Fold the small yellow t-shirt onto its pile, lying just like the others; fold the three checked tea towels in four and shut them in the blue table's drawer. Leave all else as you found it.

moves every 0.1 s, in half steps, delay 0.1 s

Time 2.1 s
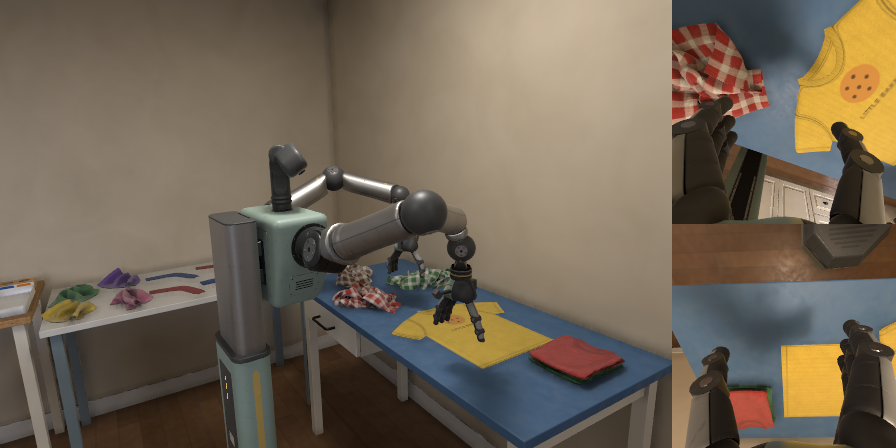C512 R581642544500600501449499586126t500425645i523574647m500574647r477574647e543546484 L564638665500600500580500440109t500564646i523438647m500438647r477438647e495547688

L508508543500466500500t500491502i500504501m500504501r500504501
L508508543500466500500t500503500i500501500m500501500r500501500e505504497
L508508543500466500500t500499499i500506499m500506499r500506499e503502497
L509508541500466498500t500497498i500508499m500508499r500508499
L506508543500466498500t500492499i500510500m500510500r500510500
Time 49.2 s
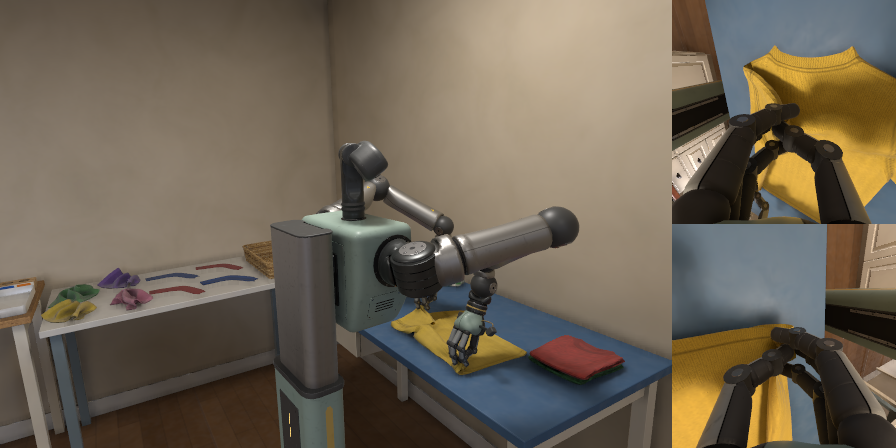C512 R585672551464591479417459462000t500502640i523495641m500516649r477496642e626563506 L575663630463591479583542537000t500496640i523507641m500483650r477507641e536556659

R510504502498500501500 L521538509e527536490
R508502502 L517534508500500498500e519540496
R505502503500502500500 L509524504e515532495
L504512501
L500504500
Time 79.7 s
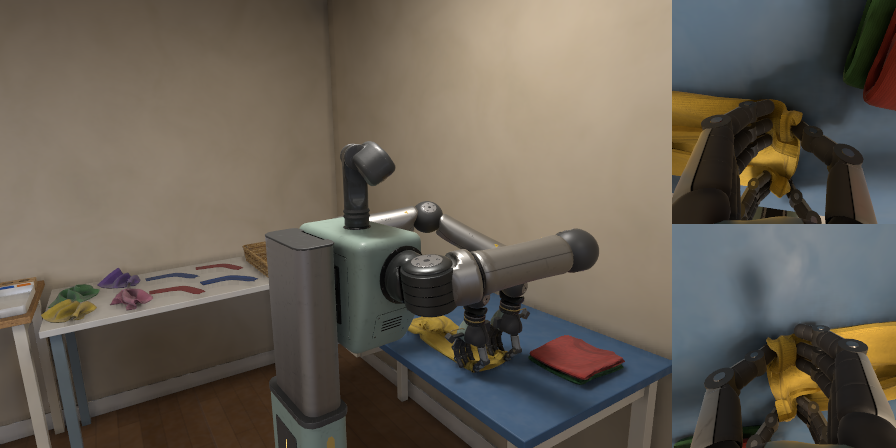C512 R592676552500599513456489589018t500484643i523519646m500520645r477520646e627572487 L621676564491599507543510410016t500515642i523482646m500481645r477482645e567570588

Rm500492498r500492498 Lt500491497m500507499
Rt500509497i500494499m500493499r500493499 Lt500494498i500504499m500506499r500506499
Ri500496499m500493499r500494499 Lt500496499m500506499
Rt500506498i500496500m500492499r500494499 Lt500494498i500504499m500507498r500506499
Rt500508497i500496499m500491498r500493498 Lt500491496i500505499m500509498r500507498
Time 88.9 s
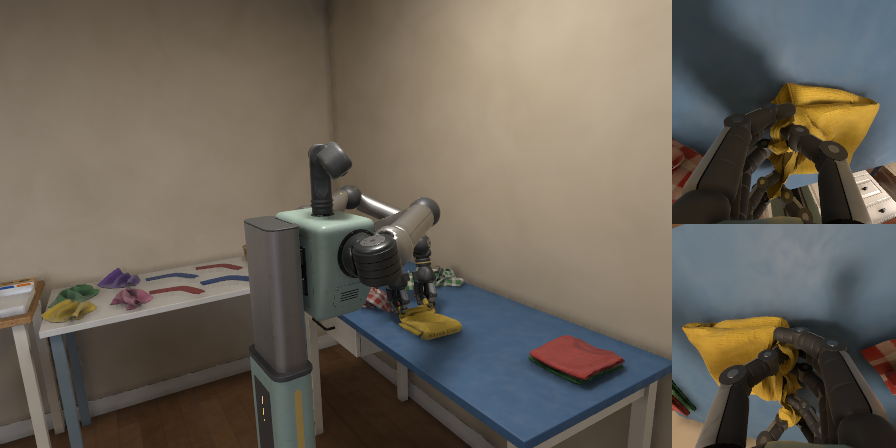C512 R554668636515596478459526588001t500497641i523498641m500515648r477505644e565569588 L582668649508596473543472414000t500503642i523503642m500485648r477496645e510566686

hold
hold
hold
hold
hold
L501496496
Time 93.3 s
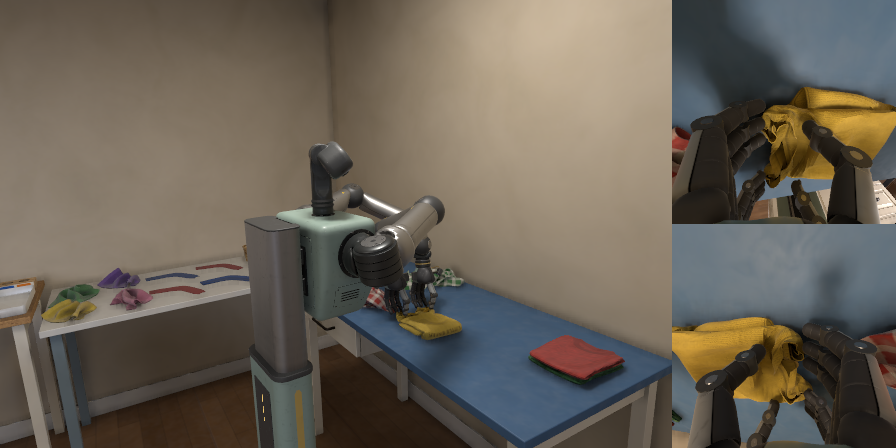C512 R552668640512599488458516589044t500469645i523530647m500530647r477530647e568565586 L580669653503598482544482412044t500531645i523470647m500470647r477470647e512564684

hold
L499498498
L497498497
hold
L499498498
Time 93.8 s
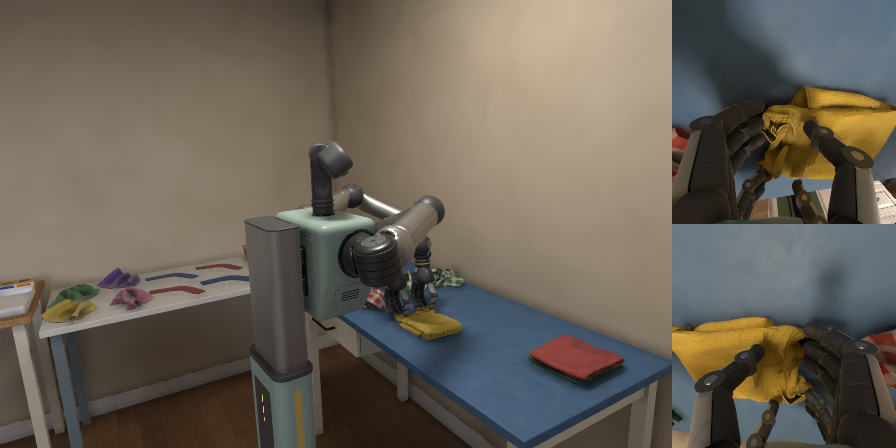C512 R552668640512599488458516589044t500468645i523530647m500530647r477530647e568565586 L580669653503598482544482412045t500532645i523469647m500469647r477470647e512564684

hold
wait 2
R498488500501500502500 L498490500502502500500
R498476501503500503500 L496478501504502501500
R498462501507500504500 L495460503507500504500
R496450499509500504500 L498448500509500504500
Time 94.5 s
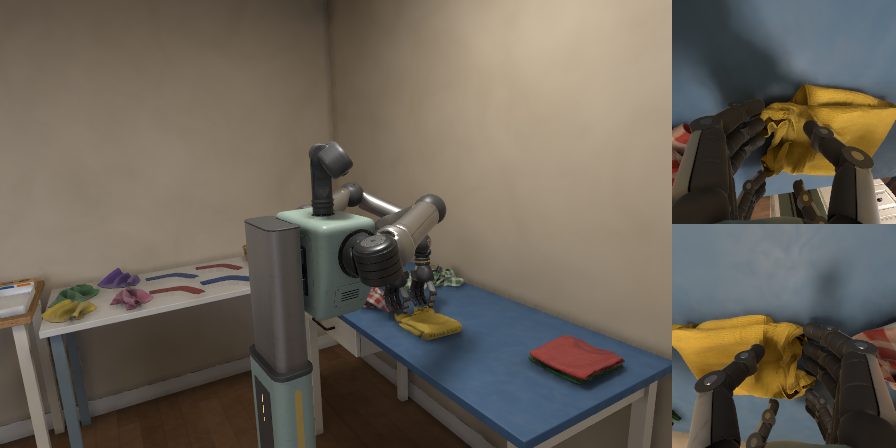C512 R551664640510599491457512590044t500468645i523530647m500530647r477530647e570563584 L579665654502599484544485411045t500532645i523469647m500469647r477470647e512561683

R503448486508500502500e517454473 L505446487507500504500
R511452472e516446469 L511450472
R522456450e531454456 L522456452
R530462433500500502500e544462443 L532462436502500500500
R535472422e540454435 L538472425
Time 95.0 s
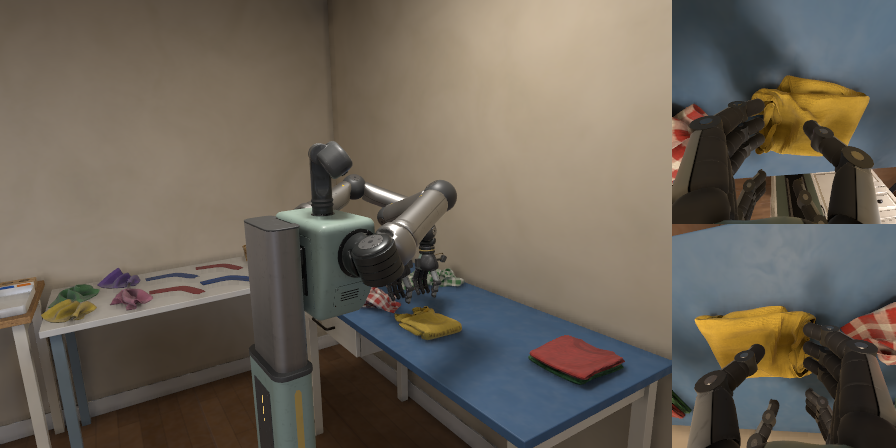C512 R555652631509599495457509590044t500468645i523530647m500530647r477530647e577550573 L583653645500599488544489411045t500532645i523469647m500469647r477470647e517554676

R536482418e538460433 L539480421
R532492423505500503500e551480424 L532490425505500503500
R531500431513498507500e562498412 L529500431513502507500
R531510429517498508500e568518401 L531510431517502508500
R531518429517500508500e567532399 L531516431517500508500
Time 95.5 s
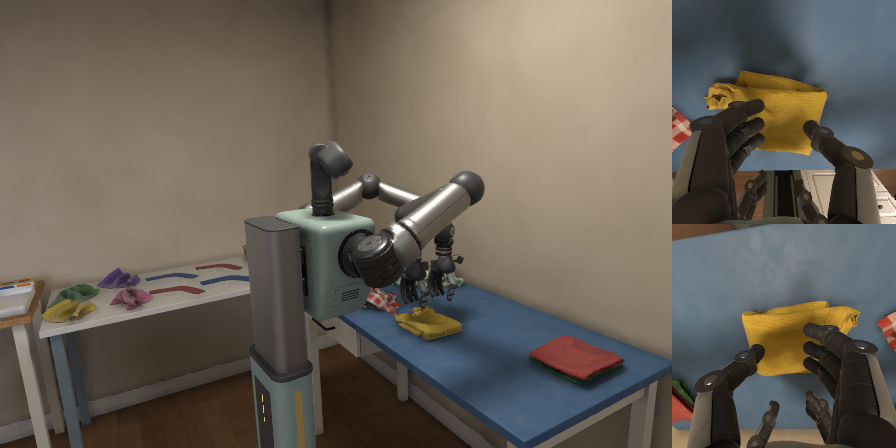C512 R565651612505600503456500590044t500468645i523530647m500530647r477530647e592546550 L593651626496600496544498410045t500532645i523469647m500469647r477470647e531553658

R527522437515500508500 L527518438515500506500
R521522447513500507500 L522520450513502505500
R513518462509498504500 L514516466509502504500
R507512477 L507510479506500501500
R502504492502500500500 L502504492
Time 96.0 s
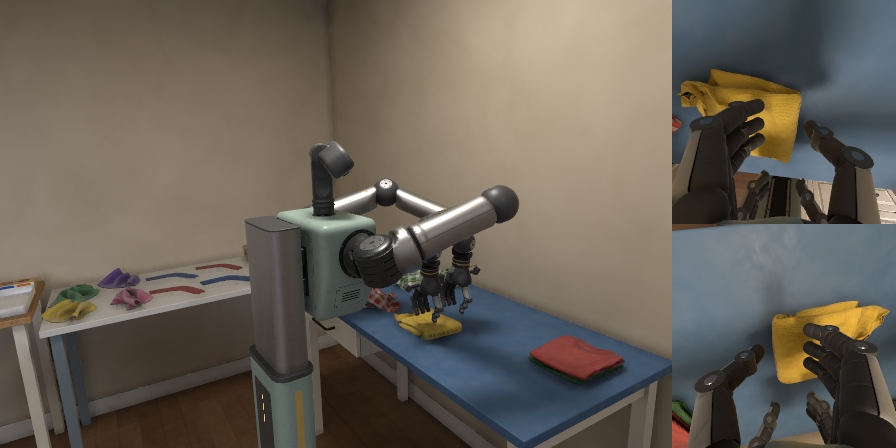C512 R571656599500599513456488589044t500468645i523530647m500530647r477530647e601552531 L599656614491599506543510410045t500532645i523469647m500469647r477470647e541557639

hold
hold
hold
hold
L496498499502500500500
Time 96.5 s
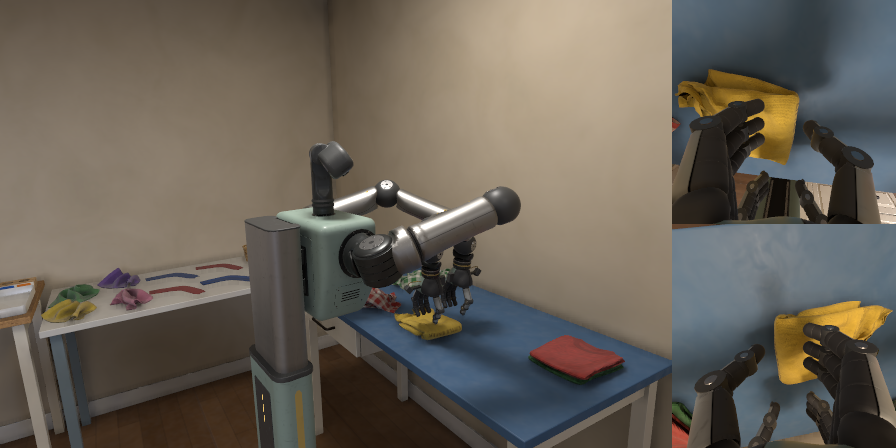C512 R571656599499599514456487589044t500468645i523530647m500530647r477530647e602553530 L599656613491599506543510410045t500532645i523469647m500469647r477470647e541557639

R498498501
R497498503 L498498501500500500500
L498498501
hold
hold
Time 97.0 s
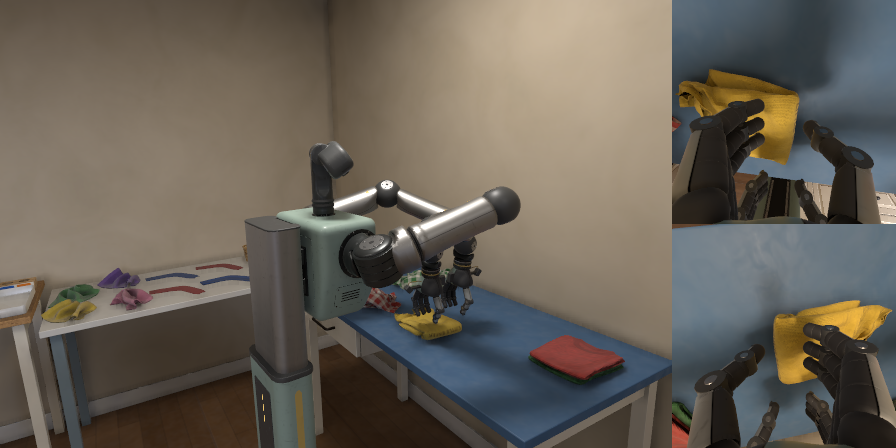C512 R571656600499599514456487589044t500468645i523530647m500530647r477530647e602553531 L599656613491599507543510410045t500532645i523469647m500469647r477470647e541557638

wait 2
Le503518505
Le504528511
R498500501 L496502501
R497504503 L496504501
R497510503 L496508499502502500500e503498486
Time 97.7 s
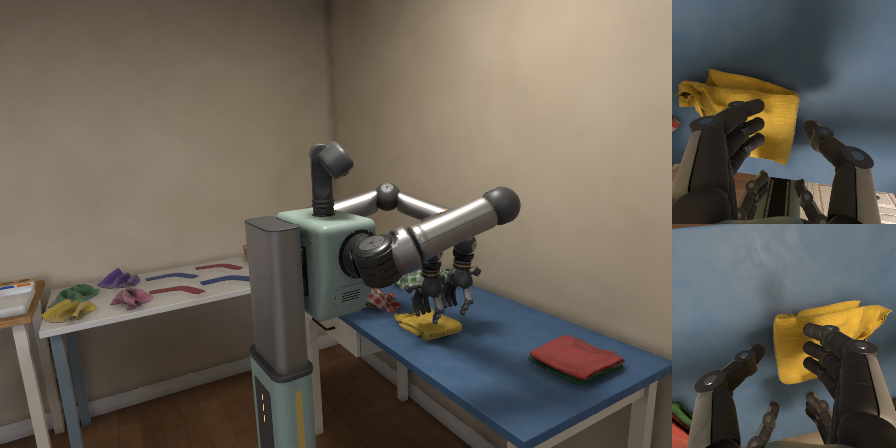C512 R571656600499599514456487589044t500468645i523530647m500530647r477530647e602553531 L599657614491599507543510410045t500532645i523469647m500469647r477470647e542561640

R497514505502502500500 L494514499e506500483
R496520507504504501500 L494518501503502503500e506508485
R496526509504504501500 L493524503503504503500e508514485
R496532509504502501500 L493530503506504501500
R496534509504502501500 L494534501506504501500
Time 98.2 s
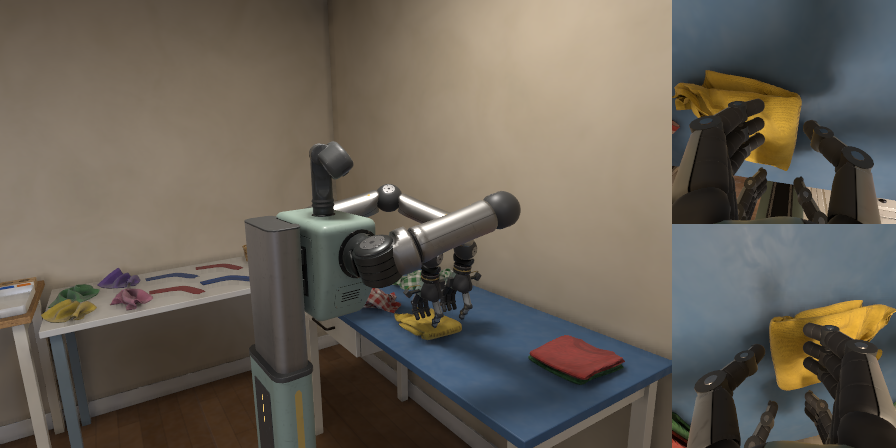C512 R570662602499599516458485590044t500468645i523530647m500530647r477530647e603558533 L598662614489599510541513410045t500532645i523469647m500469647r477470647e543562636

R497534505504504501500 L496534501503504503500
R498534501e505524503 L496532499
R498534500e505522503 L496532499
R496530499e503520505 L496528501e507530497
R496526501e503518505 L496526501e507532497
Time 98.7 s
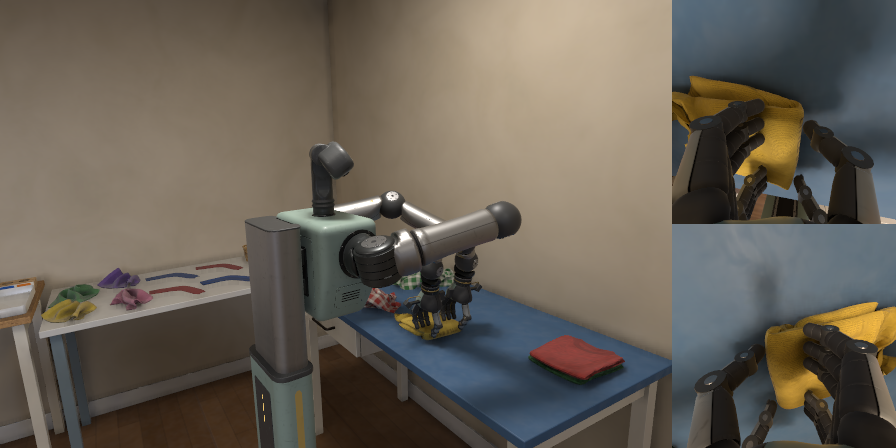C512 R570671603498598518460483590044t500468645i523530647m500530647r477530647e604565534 L598671614488598512538516409045t500532645i523469647m500469647r477470647e545569634

R496520501 L498520501e504530501
R498512500 L498512501
R498508500 L496508501
Rt500499500 L496504501502500500500
hold
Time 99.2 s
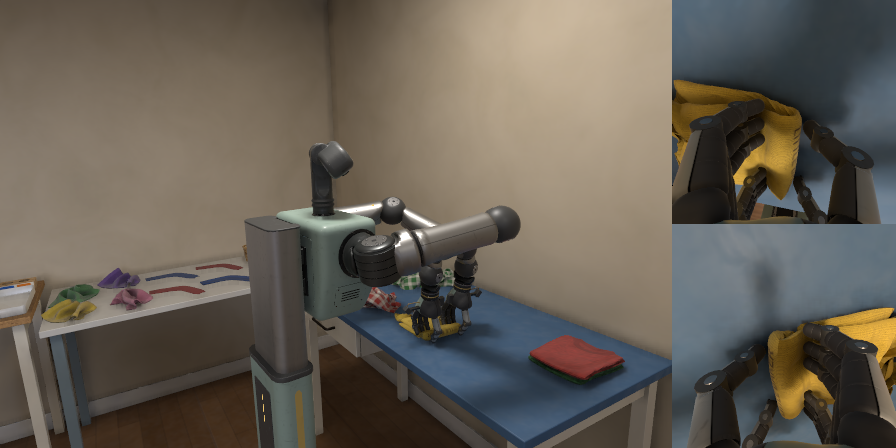C512 R570675603499598518460483590044t500469645i523530647m500530647r477530647e604566535 L597675614488599512539516409045t500532645i523469647m500469646r477470647e546572634

Ri500501500
Rr500501500 L498504501500500500500t500501500
Rt500498501
Rt500501500i500498500m500498500r500498500 Lt500498500i500503500m500503500r500502500
Rt500503500 Lt500497500i500502500m500501500
Rt500508498i500495499m500496499r500495499 Lt500492498i500504499m500504499r500504499
Rt500514497i500493499m500493499r500493499 Lt500486497i500506499m500507499r500507499
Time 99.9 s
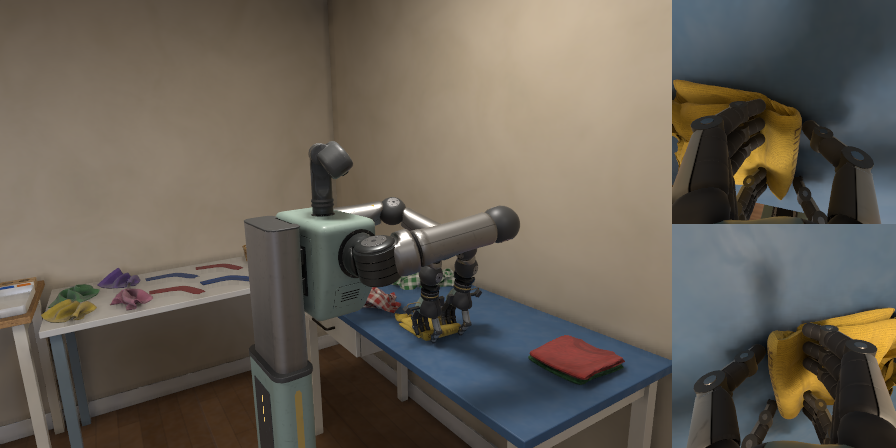C512 R570675603499598518460483590041t500470644i523528646m500529646r477529646e604566536 L598675614488598513539516409041t500529644i523471646m500470646r477471646e546572634

Rt500515496i500492498m500492498r500492498 Lt500480494i500511498m500511498r500511498
Rt500517495i500491498m500489498r500490498 Lt500481494i500511498m500512498r500512498
Rt500511498i500493499 Lt500487496i500509498r500510498
Rt500503500i500496500m500494500r500495500 Lt500497501i500504500m500506500r500506500
R499502498500500500500t500498502r500497501 Lt500502502m500503500
